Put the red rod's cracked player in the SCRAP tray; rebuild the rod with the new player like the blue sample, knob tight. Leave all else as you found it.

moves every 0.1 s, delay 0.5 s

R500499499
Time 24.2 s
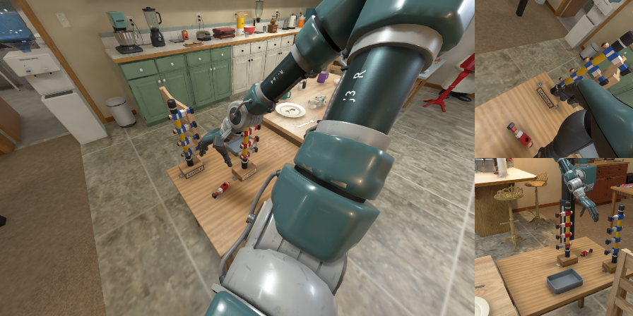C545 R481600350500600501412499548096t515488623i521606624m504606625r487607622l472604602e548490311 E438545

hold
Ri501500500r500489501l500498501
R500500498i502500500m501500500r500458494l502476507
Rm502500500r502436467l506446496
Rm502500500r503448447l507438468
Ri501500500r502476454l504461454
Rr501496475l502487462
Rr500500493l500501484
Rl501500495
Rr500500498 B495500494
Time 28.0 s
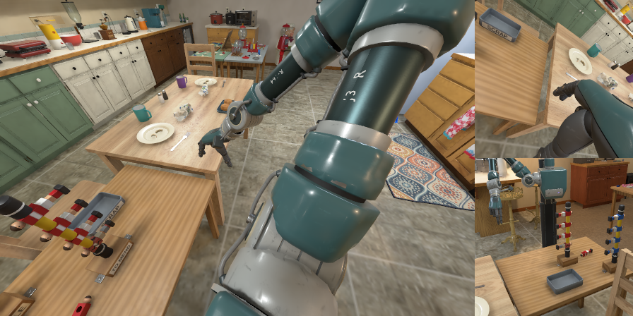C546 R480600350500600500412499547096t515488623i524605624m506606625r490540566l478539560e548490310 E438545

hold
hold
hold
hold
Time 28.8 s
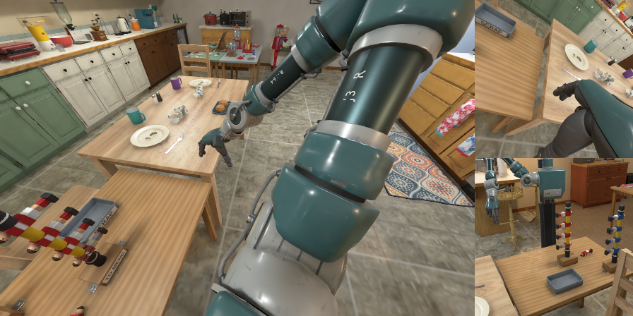C546 R481600350500600500412499548096t515488623i524605624m506606625r490540566l478539560e548490311 E438545

E616512
E638514
E647515
E642514
E624512
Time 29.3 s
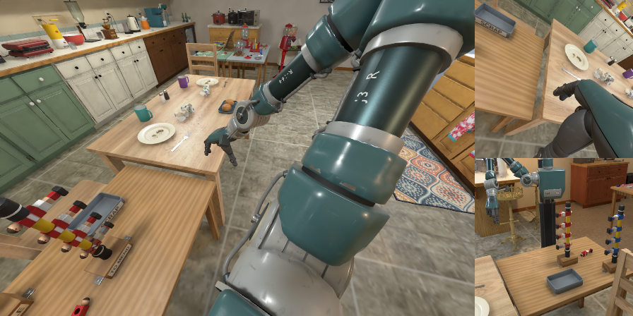C546 R494600352500600501418499557096t515488623i524605624m506606625r490540566l478539560e557490305 E445546

E595509
E559506
hold
hold
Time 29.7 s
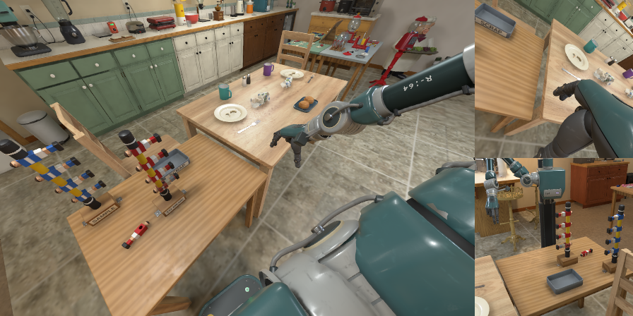C549 R559598338500600501460499592096t515488623i524605624m506606625r490540566l478539560e588489265 E477549

hold
hold
hold
hold
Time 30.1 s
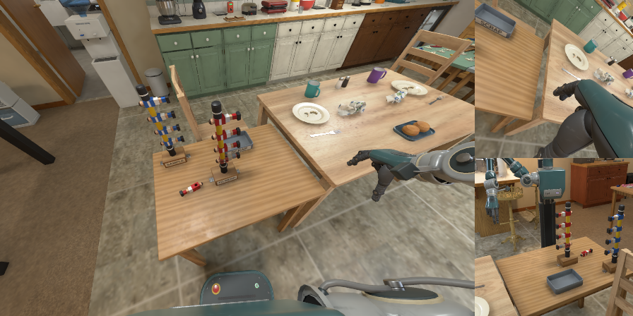C551 R596598308500600501498499600096t515488623i524605624m506606625r490540566l478539560e595488230 E499551

hold
R498499501501500500500
R495498503502499501500
R491496507504497502500
R487494512507496502500
R483491516510495502500
R479487520512494503500
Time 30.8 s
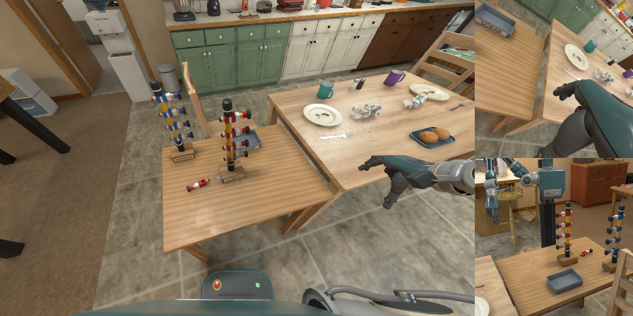C552 R598598306500600501500499600096t515488623i524605624m506606625r490540566l478539560e595488227 E500551

R475483523514493504500e522524486
R472479525516493504500e524529485
R470474526518493503500e525533486
R469469526520493502500e526537488
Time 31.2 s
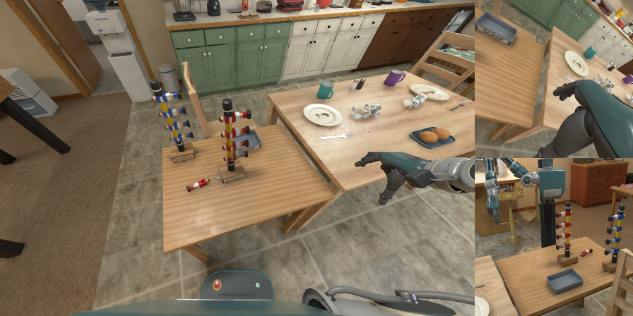C552 R594596310498600508496492600096t515488623i524605624m506606625r490540566l478539560e598491225 E500551

R468463526521494502500e526541490
R469459525521495503500e526546494
R471454524521497503500e527552498
R477451523520501504500e526557504
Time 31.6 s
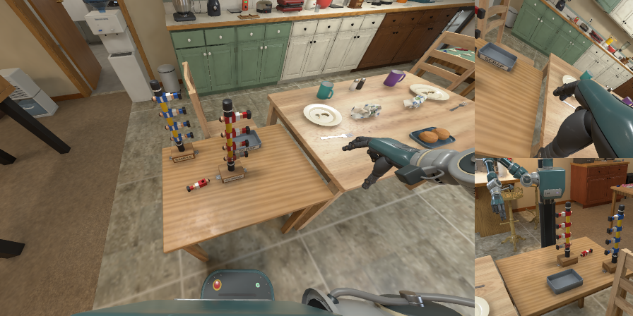C552 R583588321491596528488471595096t515488623i524605624m506606625r490540566l478539560e607501220 E500551

R485454521517505506500e523559511
R493462520511508508500e519557518
R498473520504511509500e515553527
R500484520497511511500e510546533
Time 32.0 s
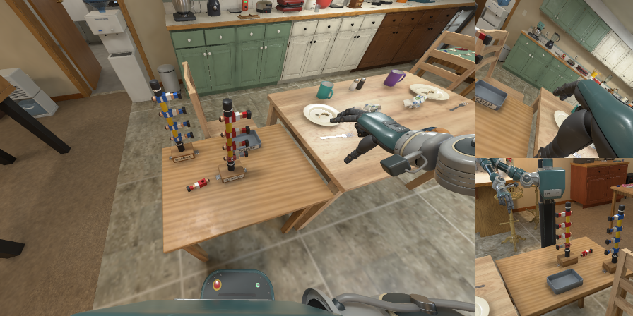C552 R572574331485585550482448584096t515488623i524605624m506606625r490540566l478539560e614513218 E500551

R498494517491510511500e506537538
R492500514487508509500e500530541
R483504509484504507500e497522545
R475506504482500504500e494514546
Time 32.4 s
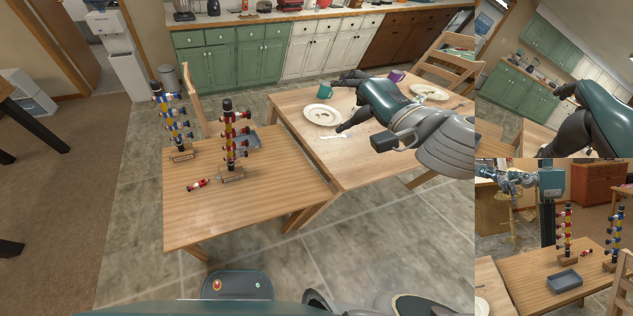C552 R566555341482570569492429570096t515488623i524605624m506606625r490540566l478539560e623536223 E500551

R470504498481497500500e491506546
R467502492481494496500e489498544
R467501487481492494500e488493540
R468500484482491492500
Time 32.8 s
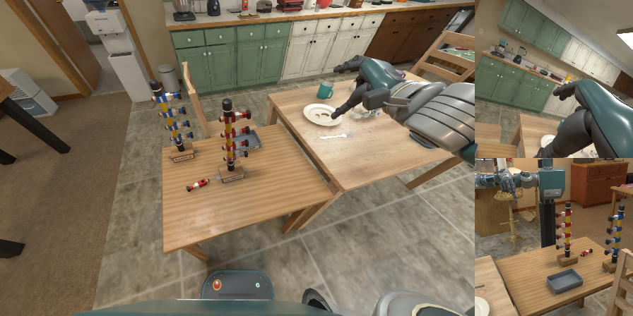C552 R564552348480576562514440578096t515488623i524605624m506606625r490540566l478539560e625556244 E500551

R472498482484491491500
R476497481485491490500
R481496481487491490500e487481521
R484496482489492490500e491480515
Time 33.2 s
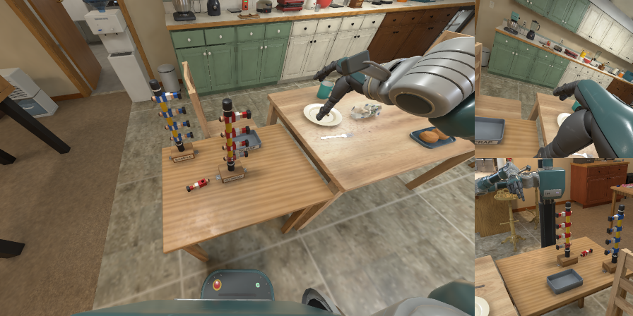C552 R552555346478590538509463592096t515488623i524605624m506606625r490540566l478539560e621556263 E500551

R488495484491494491500
R491496487493495493500
R494497490495496495500
R496498493497498497500
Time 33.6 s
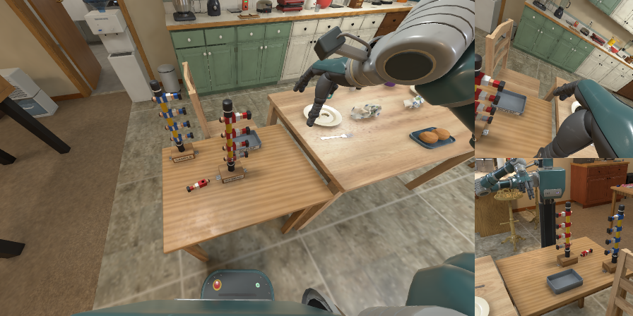C552 R541555338487598514493485599096t515488623i524605624m506606625r490540566l478539560e614551276 E500551

hold
hold
hold
hold
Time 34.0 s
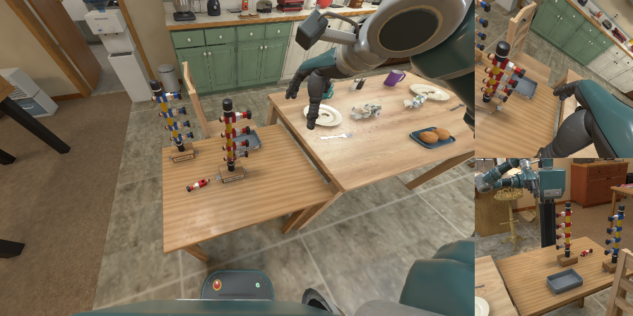C552 R538553332498600501484498599096t515488623i524605624m506606625r490540566l478539560e611545281 E500551

hold
R498499498
hold
hold
R498499499
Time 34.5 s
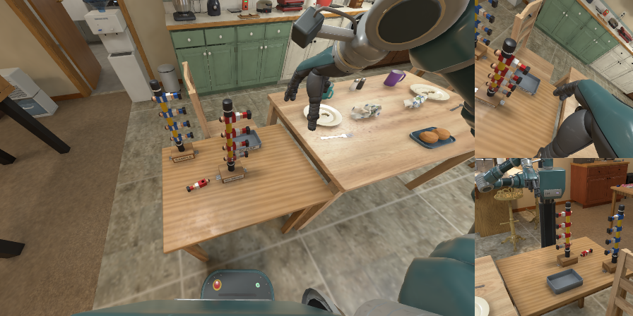C552 R537553331500600500483500598096t515488623i524605624m506606625r490540566l478539560e610545282 E500551

hold
R497499500t500502501i500495501m500498500
R490498506t500507501i500489501m500492500
R479496514t500511501i500486501m500488500
R467494523501501499500t500512501i500488500m500488500
R460494528501503499500t500512500i500489500m500488500e467487532
R456494531500506500500t500512500i500489500m500488500
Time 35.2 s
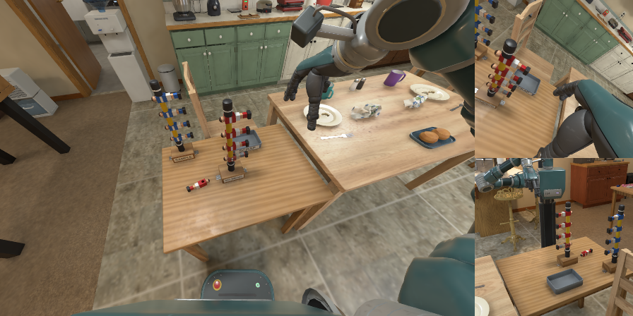C552 R537553331500600500483500598096t515488623i524605624m506606625r490540566l478539560e609545283 E500551

R456495531500510500500t500512500i500490500m500488500
R454495528501513500500t500505500i500496500m500494500e454481528
R452494524501515500500t500504500i500497500m500495500e452473522
R454493517501515500500t500503500m500497500e454471516
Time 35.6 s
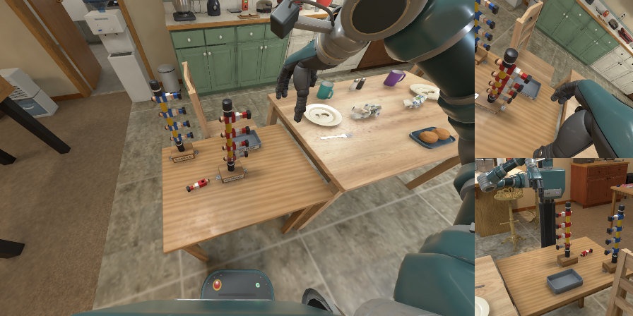C552 R527551338500600500483500599077t515500624i524590626m506594625r490540566l478539560e599541294 E500551

R460494512501514500500t500504500e458472510
R473501507501511500500i500498500m500498500e472483505
R485509503501506500500t500510499i500494499m500494499r500501498l501500498
R494510500t500501500i500500499m500499500r500501500l501500500
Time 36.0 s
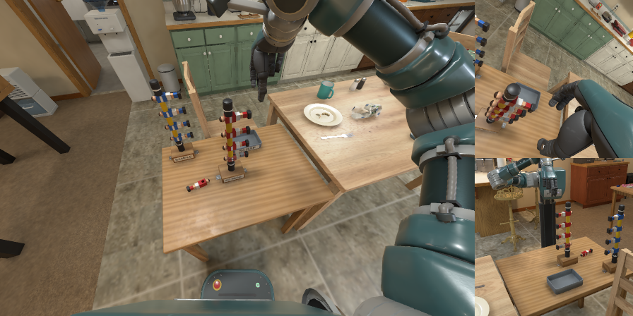C552 R509549350500600499499501600054t515511624i524580626m506582625r490540566l478539560e580533305 E500551

Ri500502500
Rr500500501l500500501
hold
Rm500501500
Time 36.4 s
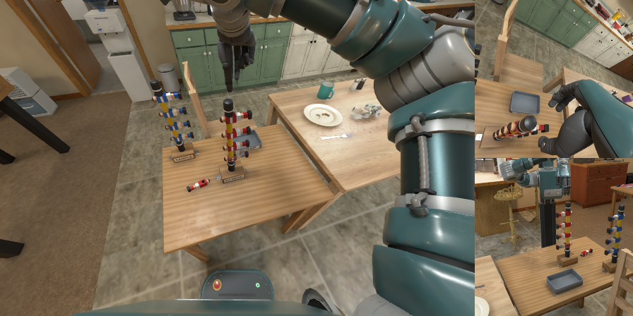C552 R495548355500600500516500599048t515515624i524578626m506578625r490540566l478539560e568525308 E500551

hold
R499501499t500503500i500498500m500498500
R499508500500501500500t500505500i500495500m500495500
R499518501t500505500i500495500
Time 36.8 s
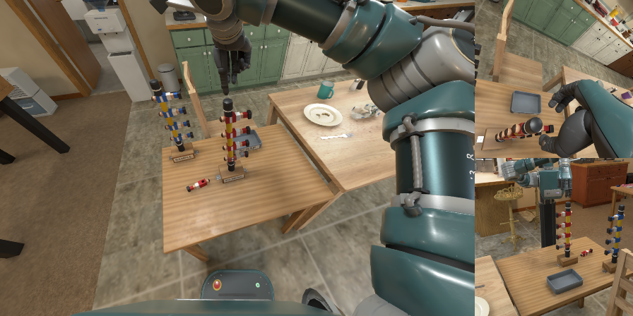C552 R494550356500600500517500599047t515516624i524578625m506578625r490540566l479539560e567526309 E500551

R498526501t500505500i500495500m500495500
R498530501t500504500i500495500m500495500
R498526500t500504500i500495500m500495500
R499521499t500504500i500495500m500495500
R499512499t499500500i500495500m500495500
